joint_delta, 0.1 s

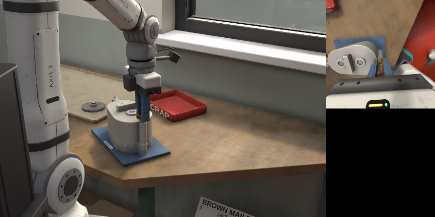R joints 19 -2 128 0 54 31, 386 -113 125, 0 0 -100, -76 -65 0, 16. Torso joints 342. Camera -571 -336 573, 90 16 -40, 18 -98 0

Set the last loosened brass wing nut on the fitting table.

R502489483500527498484
